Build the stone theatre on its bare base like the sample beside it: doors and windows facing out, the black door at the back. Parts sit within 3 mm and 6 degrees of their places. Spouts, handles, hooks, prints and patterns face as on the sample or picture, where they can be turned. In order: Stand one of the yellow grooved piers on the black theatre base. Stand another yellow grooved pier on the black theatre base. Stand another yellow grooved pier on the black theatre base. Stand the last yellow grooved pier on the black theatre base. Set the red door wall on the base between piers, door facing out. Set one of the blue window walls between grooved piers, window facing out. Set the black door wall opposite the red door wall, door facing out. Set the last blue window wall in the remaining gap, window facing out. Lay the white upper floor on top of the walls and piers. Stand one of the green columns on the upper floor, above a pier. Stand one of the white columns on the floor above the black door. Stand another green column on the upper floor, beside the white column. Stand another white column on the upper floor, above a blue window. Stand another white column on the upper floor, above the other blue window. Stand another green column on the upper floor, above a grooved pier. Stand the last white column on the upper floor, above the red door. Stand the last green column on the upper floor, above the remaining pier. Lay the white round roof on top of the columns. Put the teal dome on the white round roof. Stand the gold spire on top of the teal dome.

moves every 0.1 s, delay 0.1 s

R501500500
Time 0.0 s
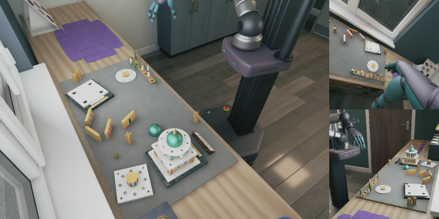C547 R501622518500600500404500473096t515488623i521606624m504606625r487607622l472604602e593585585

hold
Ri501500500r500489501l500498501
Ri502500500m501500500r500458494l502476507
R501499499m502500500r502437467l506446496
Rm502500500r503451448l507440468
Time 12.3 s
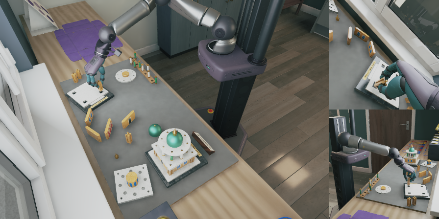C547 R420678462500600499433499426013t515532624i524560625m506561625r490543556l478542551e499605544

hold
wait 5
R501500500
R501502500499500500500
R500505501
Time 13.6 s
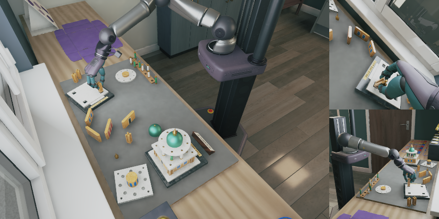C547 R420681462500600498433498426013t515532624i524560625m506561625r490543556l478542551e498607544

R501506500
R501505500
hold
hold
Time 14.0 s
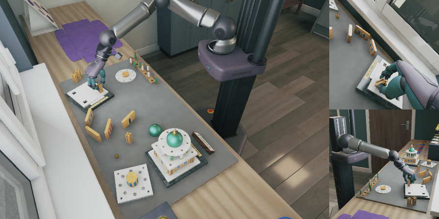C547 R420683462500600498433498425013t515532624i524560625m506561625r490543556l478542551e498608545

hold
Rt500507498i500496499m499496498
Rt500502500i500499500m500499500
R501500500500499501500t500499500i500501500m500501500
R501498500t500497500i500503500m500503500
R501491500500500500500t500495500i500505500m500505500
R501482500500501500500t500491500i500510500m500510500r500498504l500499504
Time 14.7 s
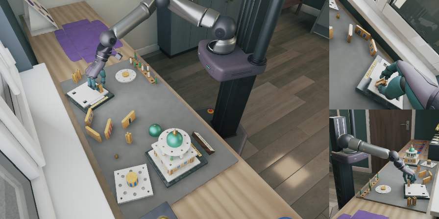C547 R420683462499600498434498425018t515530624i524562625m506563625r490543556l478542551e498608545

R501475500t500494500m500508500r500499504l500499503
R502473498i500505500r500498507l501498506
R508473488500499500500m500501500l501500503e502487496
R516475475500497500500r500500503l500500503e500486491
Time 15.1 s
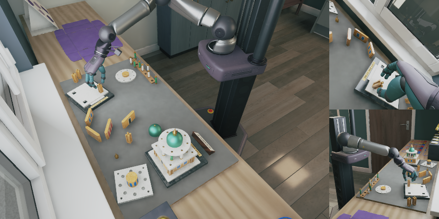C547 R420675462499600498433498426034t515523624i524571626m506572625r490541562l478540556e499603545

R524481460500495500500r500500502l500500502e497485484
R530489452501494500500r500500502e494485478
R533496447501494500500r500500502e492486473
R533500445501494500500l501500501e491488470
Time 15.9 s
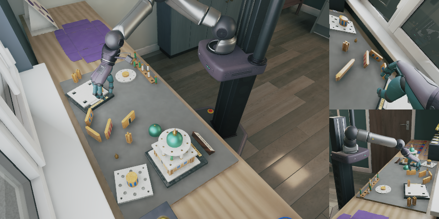C547 R440670428500600499444499417034t515523624i524571626m506571625r490540566l478539560e495594527

R534502445500493500500
R533502446500493500500e493498460
R533502445500494500500e494500459
R533503446500494500500e494503458
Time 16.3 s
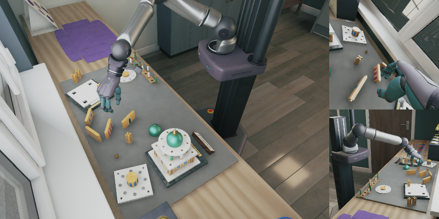C547 R450671411500600499450499414034t515523624i524571626m506571625r490540566l478539560e493593514

R533506447500494500500e495505457
R531509451500494500500e496507458
R524514461500495500500e497508465
R517516474e497509474
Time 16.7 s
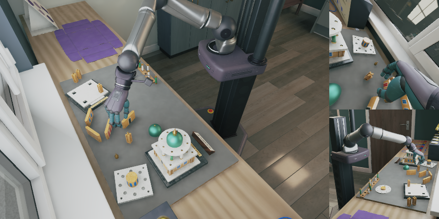C547 R462674392500600500456500410034t515523624i524571626m506571625r490540566l478539560e492594500

R510513487
R505506495
hold
hold
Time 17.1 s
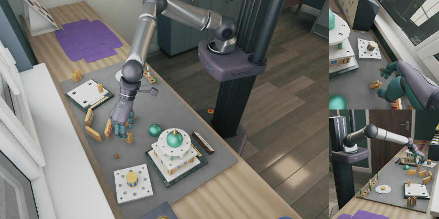C547 R464678388500600500457500410034t515523624i524571626m506571625r490540566l478539560e492596496

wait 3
R500499502
hold
R500499502
hold
hold
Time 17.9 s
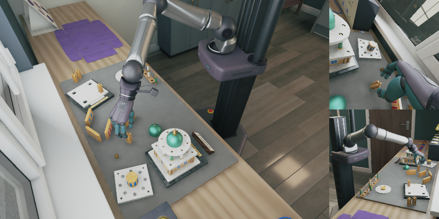C547 R464678389500600500457500410034t515523624i524571626m506571625r490540566l478539560e492596496

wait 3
R500510502t500504500i500494500m500495500
R500521502
R500527501t500504500i500494500m500495500
R501523501t500503500i500494500m500495500
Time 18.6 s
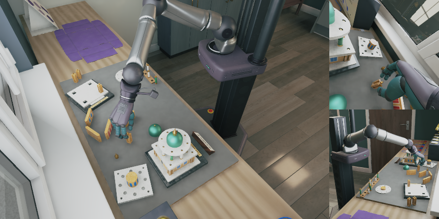C547 R464683389500600500457500410025t515526624i524565626m506567625r490540566l478539560e491598495

R501514501t500503500i500494500m500495500
Rt500503500i500494500m500495500
Rt500504500i500494500m500495500
Rt500504500i500494500m500495500
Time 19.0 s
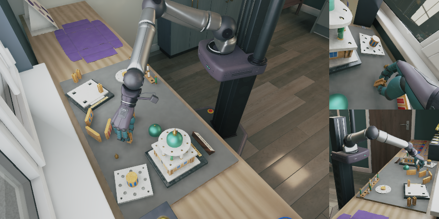C547 R464687389500600500457500410015t515529624i524559626m506561625r490540566l478539560e491599494

Rt499500500i499498499m500499500
Rt500505499i499497499m500499499r500500499l501500499
Rt501510497i499495498m500497498r500500497l501501498
Rt502513497i499494498m500495498l501501497
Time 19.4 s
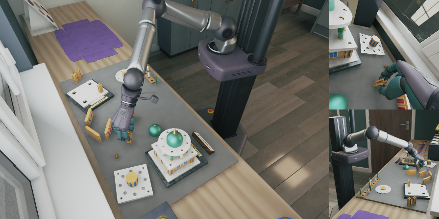C547 R464687389500600500457500410013t515530624i524558626m506560625r490540564l479539558e491599494

Rt502511497r500500497
Rt502512497i498492498m500494498r500500497l501500498
Rr500500497l500500498
Rr500500497l500500498
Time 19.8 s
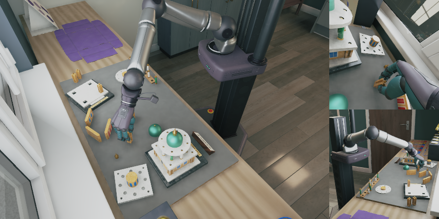C547 R464687389500600500457500410013t515530624i524557626m507559625r490540561l479540556e491599494

R501494501
R501485501r500501497l500501498e501497504
R496473505e502493510
R488464513500502500500e503490517
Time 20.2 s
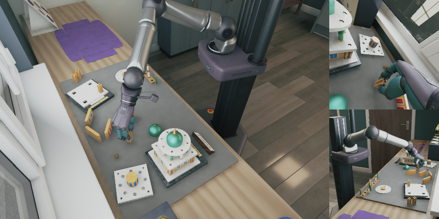C547 R464683389500600500457500410013t515530624i524557626m507559625r490541558l479541553e491598495

R476463524500505500500r500501498l500501498e503489523
R464471535501508500500e502493528
R456481543501509500500e500499530
R452489547500510500500r499501499e499504530
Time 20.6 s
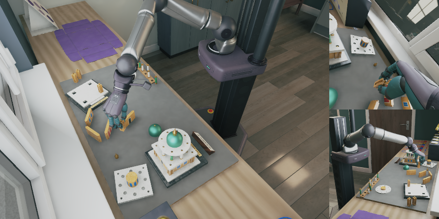C547 R451673400500600500450500414013t515530624i524557626m507559625r490542556l478542551e492595504

R450494548500510500500e499507528
R450496548500511500500e499508525
R449497548500511500500e498510521
R450497548501511500500e498512520
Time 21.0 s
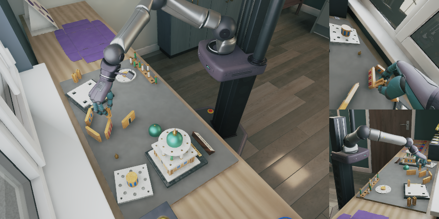C547 R436672414500600500440500420013t515530624i524557626m507559625r490542556l478542551e491597513

R450498549501510500500e498512517
R450498549501510500500e498513515
R450498549500510500500e497514512
R450501548500511500500e496517508
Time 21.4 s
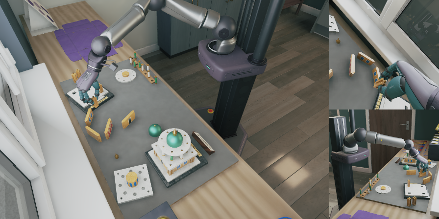C547 R419671430501600501431501427013t515530624i524557626m507559625r490542556l478542551e491601519

R455506543500510500500
R463514536500508500500
R475517525500505501500
R487516514501503501500
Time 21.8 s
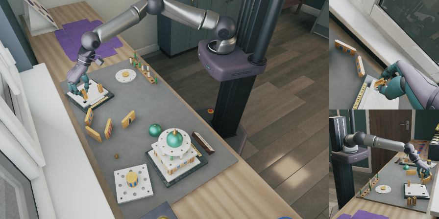C547 R405675443501600501425502434013t515530624i524557626m507559625r490542556l478542551e489607520

R495511505
hold
R501502500
hold
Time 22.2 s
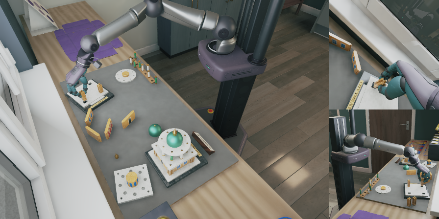C547 R403678444501600502424502435013t515530624i524557626m507559625r490542556l478542551e489609520

hold
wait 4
R502499499
hold
hold
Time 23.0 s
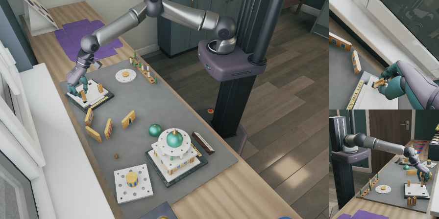C547 R404678444501600502424502435013t515530624i524557626m507559625r490542556l478542551e489609520

hold
Rt503512497m499495498r500501500
hold
hold
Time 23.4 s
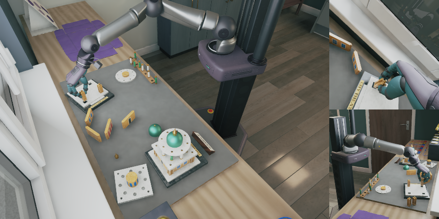C547 R404678444501600502424502435013t516530624i524557626m506559625r490543556l478542551e489608520

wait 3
R501500501499500500500
R500502501497499499500
R500505502496499499500
R500506502496499499500
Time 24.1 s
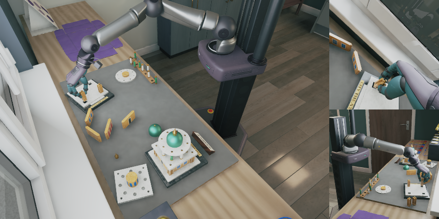C547 R404679444501600500424501435012t516530624i524557626m506558625r490543556l478542551e489610521

R501506501
R501506500
R501506500
R501507500
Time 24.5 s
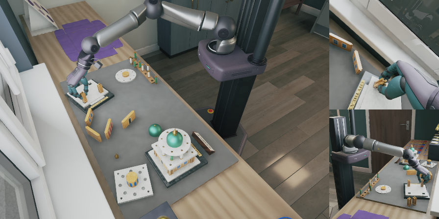C547 R404681444502600497424500434012t516530624i524557626m506558625r490543556l478542551e488612521

R501505501
R501503501
hold
hold
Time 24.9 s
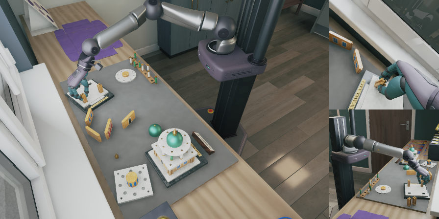C547 R403683444502600497424500434012t516530624i524557626m506558625r490543556l478542551e488613521

Rt501511497i499492497m500496498
hold
Rt501508498i499495498m500497499
R501499500t500502500i499499500m500499500
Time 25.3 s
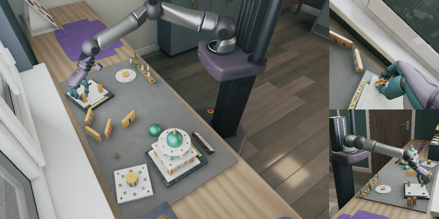C547 R403683444502600497424500435012t515530624i525557626m506558625r490543556l478542551e488613521

R501499500500499500500t500499500i499502500m500502500
Rt500497500i499503500m500504500
R501498500t501495500i500506500m500506500
R501490500t500489500i499515499m500512500r500500503l500499504
R501481500500501500500t500494500i500511499m500509500r500498506l500499503
